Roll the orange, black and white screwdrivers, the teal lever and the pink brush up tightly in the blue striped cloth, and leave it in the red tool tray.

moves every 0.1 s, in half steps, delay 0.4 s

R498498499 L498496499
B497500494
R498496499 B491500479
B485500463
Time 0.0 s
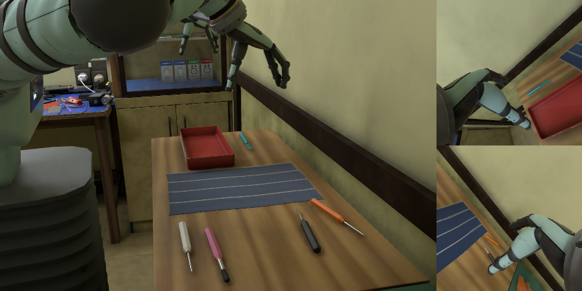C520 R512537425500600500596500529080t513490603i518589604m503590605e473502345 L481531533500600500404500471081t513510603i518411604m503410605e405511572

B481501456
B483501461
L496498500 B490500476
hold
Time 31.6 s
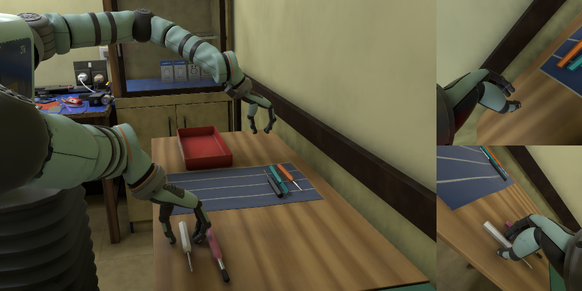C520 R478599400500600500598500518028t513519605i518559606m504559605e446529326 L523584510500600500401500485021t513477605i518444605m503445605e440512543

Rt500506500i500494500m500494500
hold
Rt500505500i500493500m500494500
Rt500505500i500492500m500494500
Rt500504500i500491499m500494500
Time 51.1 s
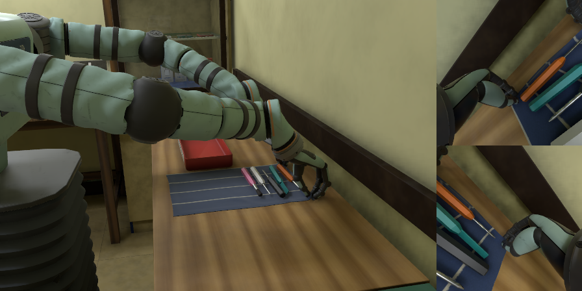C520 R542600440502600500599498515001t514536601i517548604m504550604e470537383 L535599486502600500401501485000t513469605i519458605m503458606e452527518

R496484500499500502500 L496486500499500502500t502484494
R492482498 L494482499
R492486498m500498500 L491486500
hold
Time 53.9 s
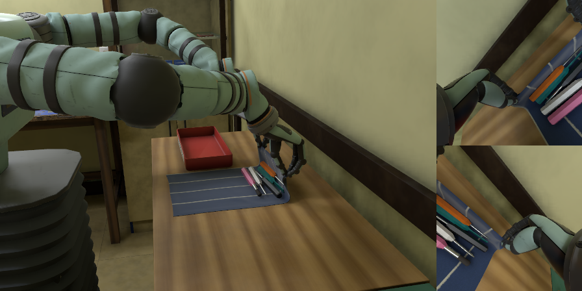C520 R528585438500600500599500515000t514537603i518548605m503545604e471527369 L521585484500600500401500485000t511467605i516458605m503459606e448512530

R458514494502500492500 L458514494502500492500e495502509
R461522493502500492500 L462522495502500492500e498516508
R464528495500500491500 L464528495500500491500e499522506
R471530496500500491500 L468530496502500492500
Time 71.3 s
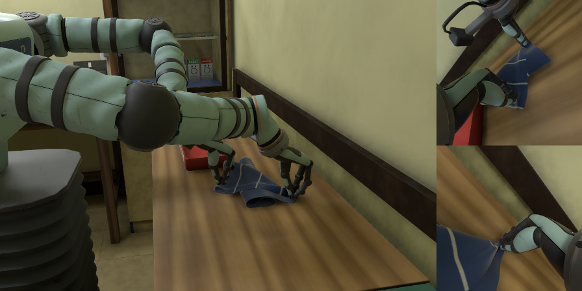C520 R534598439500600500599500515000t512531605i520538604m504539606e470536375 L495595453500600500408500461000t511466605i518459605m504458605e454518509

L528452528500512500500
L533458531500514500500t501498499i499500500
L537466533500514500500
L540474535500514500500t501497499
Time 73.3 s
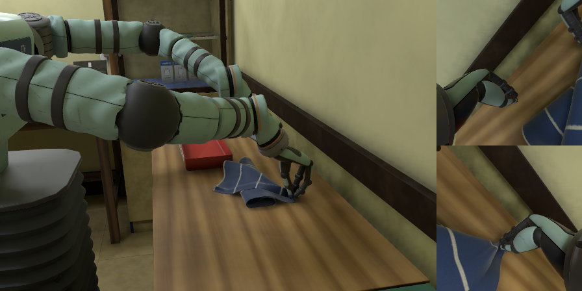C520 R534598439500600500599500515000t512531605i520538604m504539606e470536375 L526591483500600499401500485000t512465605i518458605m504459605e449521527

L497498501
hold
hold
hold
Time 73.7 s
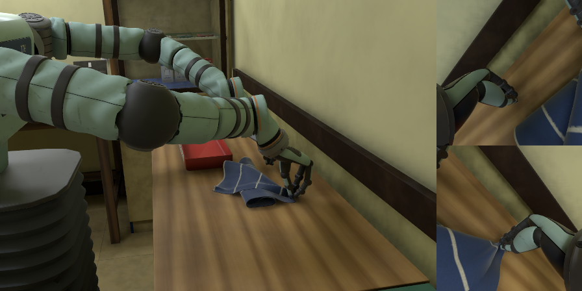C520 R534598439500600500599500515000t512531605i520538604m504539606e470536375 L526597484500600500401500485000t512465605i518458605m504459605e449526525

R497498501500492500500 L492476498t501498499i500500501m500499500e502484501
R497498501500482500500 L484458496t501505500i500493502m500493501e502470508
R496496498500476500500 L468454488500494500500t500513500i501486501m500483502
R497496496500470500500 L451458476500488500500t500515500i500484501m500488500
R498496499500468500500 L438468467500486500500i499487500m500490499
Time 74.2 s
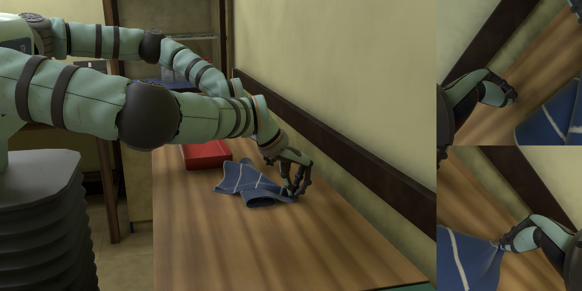C520 R534598439500600500599500516000t512531605i520538604m504539606e470536375 L526597484500600499401500485000t512465605i519458605m504459605e449526526

R498498499500468500500 L430480461502482501500i499494499
R498498499500466500500 L431488454502478501500t501502500i499499499
R498496499501468498500e501496498 L436494450500474500500
R496496498500474500500 L447500447500470500500
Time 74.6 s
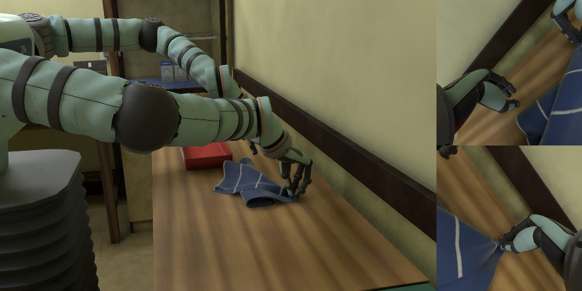C520 R534598439500600500593500536000t512532605i520538604m504539606e470536372 L518588480501600499402501479020t512477604i519444607m503445606e449518529

R496496498500482500500 L457506445503466499500
R498498499500490500500 L463508446503466499500e522496421
L466510445501466498500
L472518451501468498500
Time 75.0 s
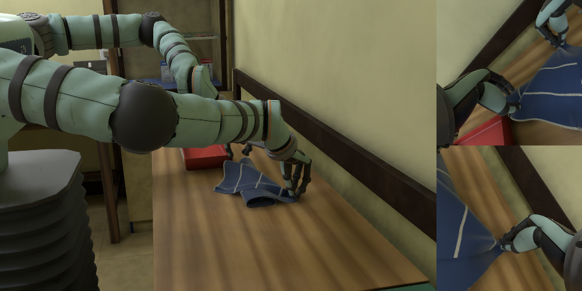C520 R534598439500600500582500557000t512532605i520538604m504539606e469536370 L504586470501600500408501462026t513480604i518441606m503442605e450515525

L481524458501470498500
L491526470501476498500
L496522482500484500500
L498512492
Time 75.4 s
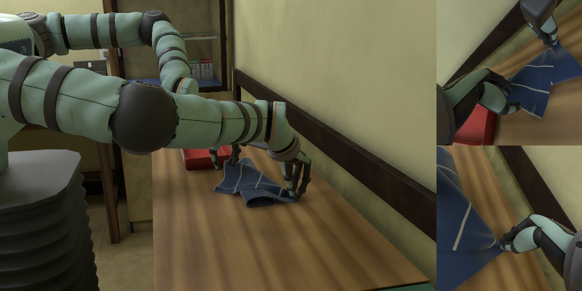C520 R534598439500600500578500563000t512532605i520538604m504540606e470536370 L497589458503600501421503439027t513480604i518441606m503442605e454514509

R496496503 L498502499
hold
hold
hold
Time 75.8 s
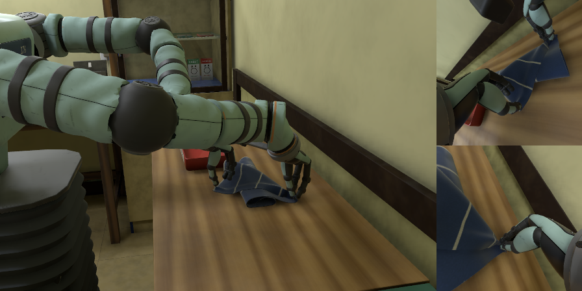C520 R534598439500600500578500563000t512532605i520538604m504540606e470536370 L495595452502600503432504427027t513480604i518441606m503442605e455518497

hold
L499506502
L499516502
L499518502
L498516504
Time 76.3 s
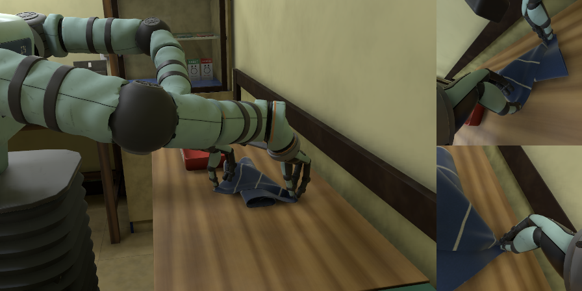C520 R534598439500600500578500563000t512532605i520538604m504540606e470536370 L495595452503600502432503427027t513480604i518441606m503442605e455518497

L498508504
hold
L499502502
hold
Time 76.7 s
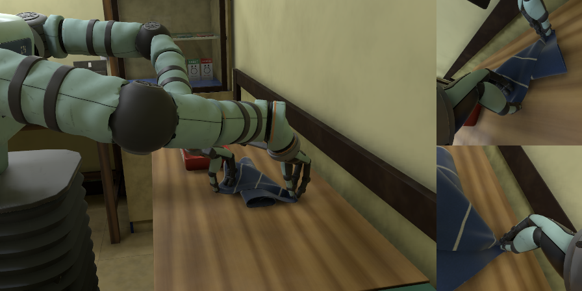C520 R534598439500600500578500563000t512532605i520538604m504540606e470536370 L496599452502600502432503427027t513480604i518441606m503442605e455521496

Lt500497500i500504500m500503500
L500502504t500495500i500506500m500505500
L502502505i500506500
L503504506i500507500m500505500
L503504506t500494500i500506500m500505500
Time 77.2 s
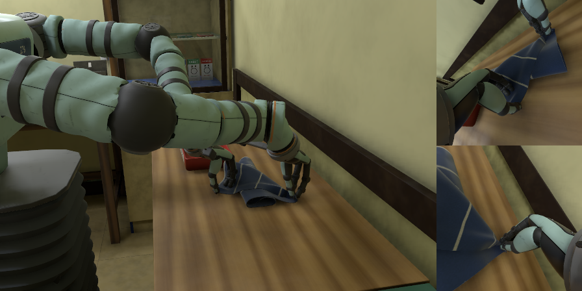C520 R534598439500600500578500562000t512532605i520538604m504540606e469536370 L496599452502600502431503427027t513481604i518441606m503442605e455522496

L502504508i500507500m500505500
L502504508t501493500i500507500m500505500
L502504508t500492499i500507499m500505500
L502504508t500491499i500508498m500505500
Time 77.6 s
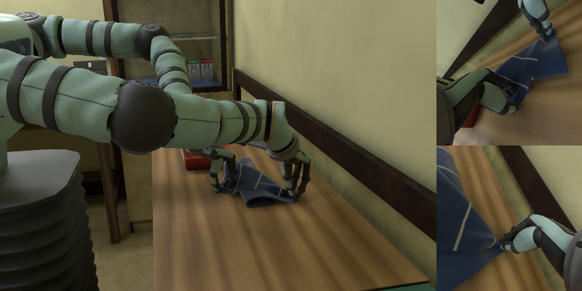C520 R534597439500600500578500562000t512532605i520538604m504540606e469536370 L496599453502600502431503427019t512480605i518449606m503448605e455522497

Lt500491499i500506498m500505500
Lm500505500
Lt501492500m500505500
Lt501492500m500505500
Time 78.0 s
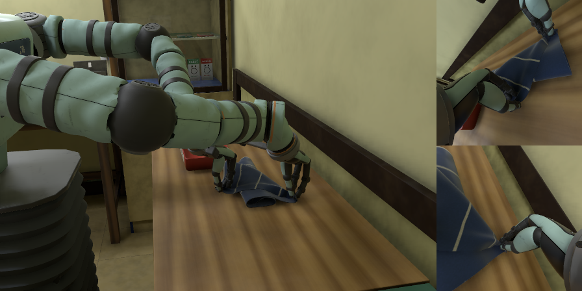C520 R534598439500600500578500562000t512532605i520538604m504540606e470536370 L497599454502600502431503427009t512477605i518457606m503454605e455522497

Lt500491499
L498504504t500491499i499500500m500502499
L498498504t501488497i499503499m500504498
L500492504t501483494i499507497m501505497
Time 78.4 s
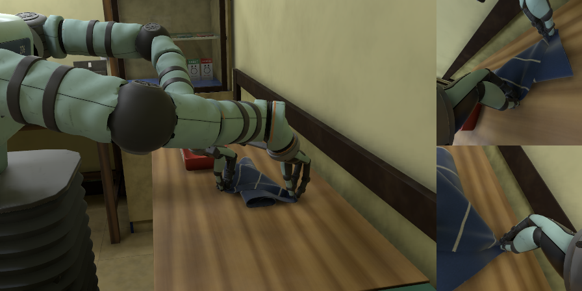C520 R534598439500600500578500563000t512532605i520538604m504540606e470536370 L497599454502600502431503427000t512472606i518460605m503459606e455522498

L506482506499502502500t502480492i499511495m501507496
L509476505495506504500
L504482502i498510496
hold
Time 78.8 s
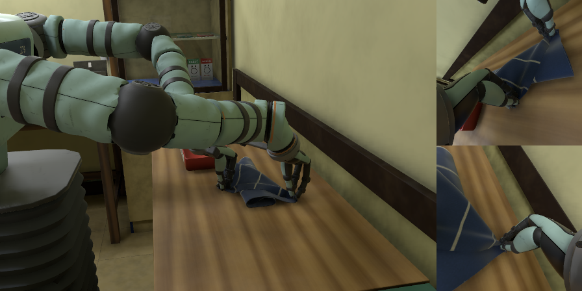C520 R534598439500600500578500563000t512532605i520538604m504540606e470536370 L497599454502600502431503427000t512469606i518459605m503460606e455521498

hold
hold
Lt502481493
L501492503500506500500
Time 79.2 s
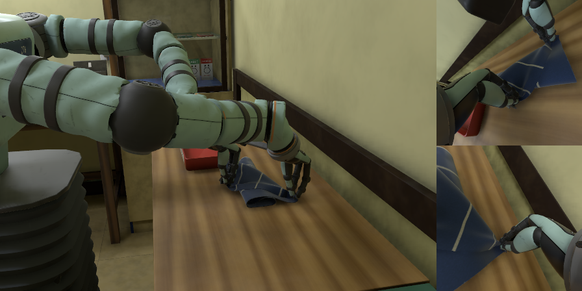C520 R534598439500600500578500563000t512532605i520538604m504540606e470536370 L499596455500600500429500429000t513468605i520460605m502461606e455520500

L504486505500514500500
L509478505500522500500
L513472505500528500500
L519466510498532499500
L524464519498534499500
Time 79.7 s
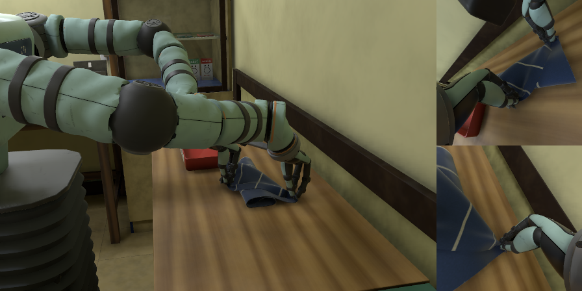C520 R534598439500600500578500563000t512532605i520538604m504540606e470536370 L499595455500600500428500430000t512468605i519461605m502461606e455519500

L525462525500534500500
L528462528500534500500
L531468530500530500500
L537478533500526500500
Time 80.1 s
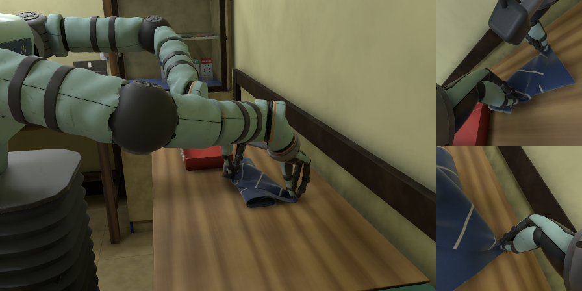C520 R534598439500600500578500563000t512532605i520538604m504540606e470536370 L503590456500600500415500447000t512468605i519461605m502461606e455517507

L538488534500522500500
L538498536500518500500
L536506535498512499500
L531514530498508499500
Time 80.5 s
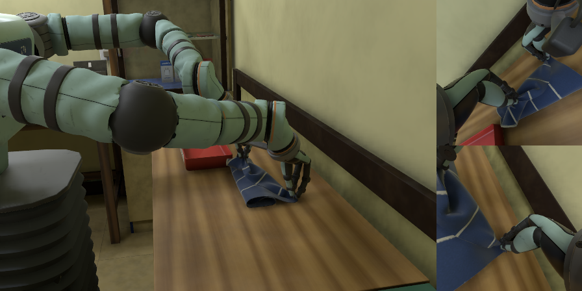C520 R534598439500600500578500563000t512532605i520538604m504540606e470536370 L510583462500600500405500469000t512468605i519461605m502461606e453514518

R497496501500504500500 L525522529
R497496501500510500500 L523526526
R497496501500518500500 L517526523
R497496501500524500500 L510526519
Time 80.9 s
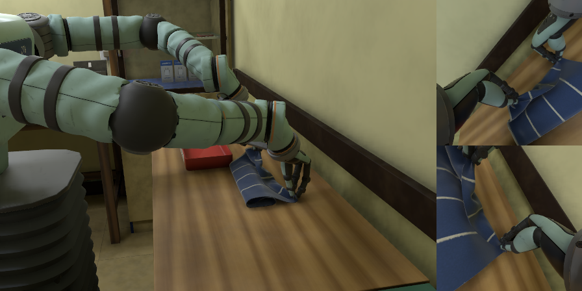C520 R534598439500600500578500563000t512532605i520538604m504540606e470536370 L519582470500600500401500483000t512468605i519461605m502461606e451517523

R497496501501528498500 L506526514
R497496501501530498500 L503526511
R497498501500526500500 L501526512
R497498501500520500500 L501524512
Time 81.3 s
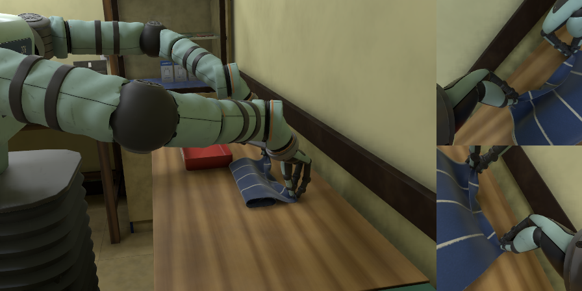C520 R534598439500600500583500556000t512532605i520538604m504540606e470535370 L525588476500600499401499485000t512468605i519461605m502461606e451522523

R497496501498512499500 L501516507
L499506502
hold
R496498498500500500500
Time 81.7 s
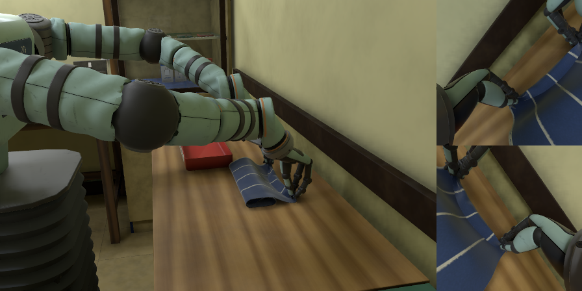C520 R534598440500600500593500537000t512532605i520538604m504539606e470536372 L526595478500600499401500485000t512468605i519461605m502461606e450526523

hold
Rt502514495i497495498m499498498 L497496501t502486495i498504498m501502498
R497496501t501496500i499511503m499515502 Lt501504500i500489502m499485502
Rt500475500i500530503m499533502 Lt500525500i500468503m500467502
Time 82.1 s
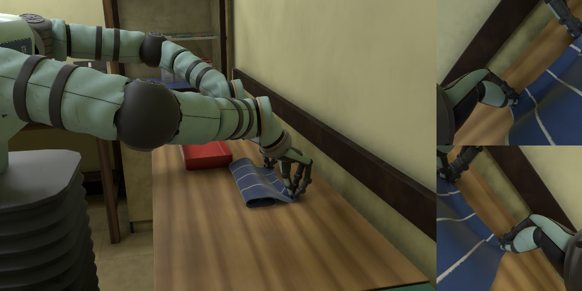C520 R534598440500600500595500532000t512532605i520538604m504539606e470536373 L527598479500600499401500485000t512468605i519461605m502461606e450528523

Rt501468499i501536501m500534500 Lt501532500i501463502m500465500
Rt500473499i499531498m501522498 Lt500528498i499469498m502477498
Rm501512497 Lt500515498m502488497
Lt500506499i499492497
Rm500504499
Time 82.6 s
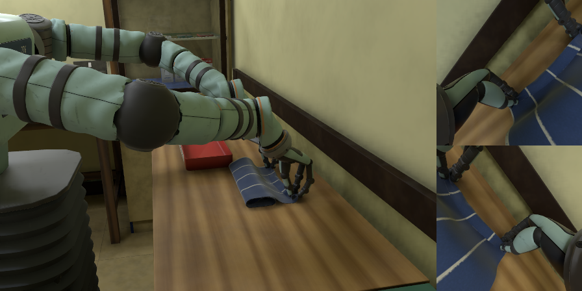C520 R534598440500600500595500532012t512526606i519548607m503554608e470536372 L527598480500600499401500485012t512473606i519452607m502447608e450528523

R498488499500502500500 L497488501e503490495
R496472500500506500500 L496472500
R490462497500510500500 L491460504
R483460493500512500500 L484458517
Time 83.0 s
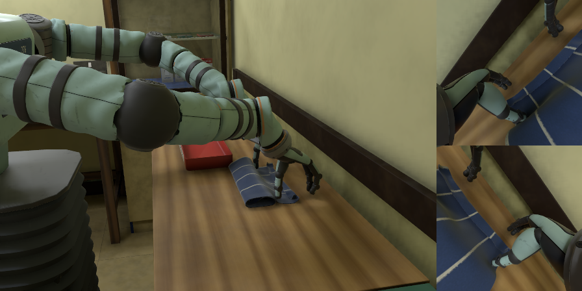C520 R534598440500600500595500532065t512500605i518579605m504577605e470536372 L527598480500600499401500485065t512500604i518422606m504422605e450528523

R470462493500512500500 L473462522
R456470493500512500500e500480479 L458472519
R450482491500512500500e499484481 L451482510
R452492492499512502500 L452490501
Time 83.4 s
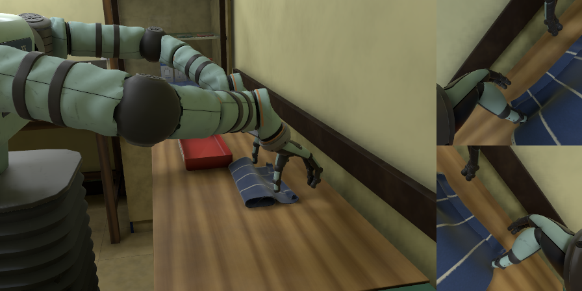C520 R534593439500600500596500528067t512499605i518579605m504579605e470533372 L526593480500600500401500484068t513501605i518421605m504421605e450524525

R464498495499508502500 L463496496
R484498496 L484498496
R494498499 L496498498
R497498501500500500500 L498498499
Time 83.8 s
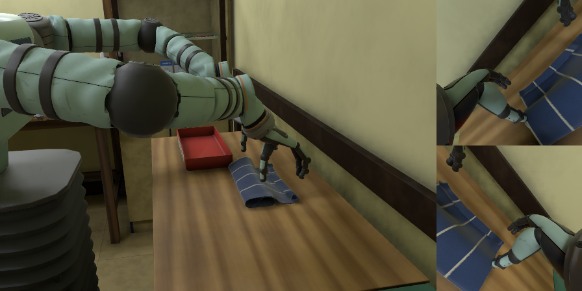C520 R525587438501600500598499519068t512499605i518579605m504579605e470529366 L518587484500600499401500485068t513501605i518421605m504421605e447518533

hold
R498496499
R487500495501500498500t500499500i500501500m500501500 L488500496501500498500t500501500i500499500m500498501
R469508490500500496500 L472508489502500496500
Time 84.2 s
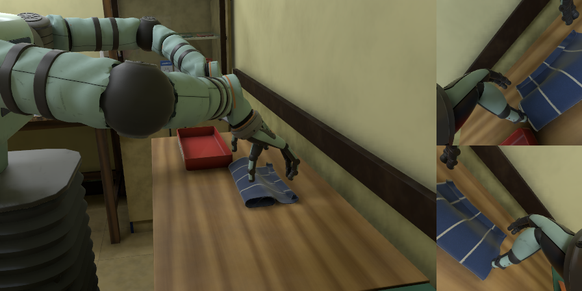C520 R521587437500600500599500515068t512499605i518579605m504579605e470529365 L514587483500600499401500485068t513501605i518421605m504421605e446518535

R465520488500500496500 L465520488501500494500m500499500
R473530490 L473532490
R485536494501500498500 L483538493
R494536499 L492538498
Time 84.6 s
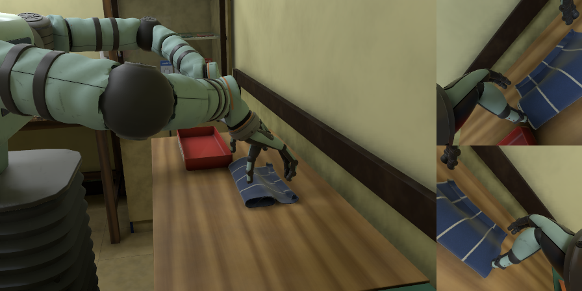C520 R519588436501600500599499515068t512499605i518580605m504580605e469529364 L512588483501600500401501485069t512501605i518420605m504420605e445518535

R497526501 L497526501
R498510499
L498498499
R496496498
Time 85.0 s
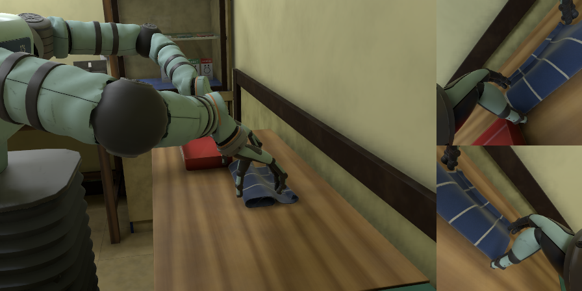C520 R514595435503600501599497515069t512498605i518580605m504580605e468533361 L507595481503600500401503484070t512502605i518420605m504420605e445523536

hold
Rt501504500i500495500m500495500 Lt500496500i500505500m500505500
hold
Rt500504500i500495500m500495500 Lt500496500m500505500
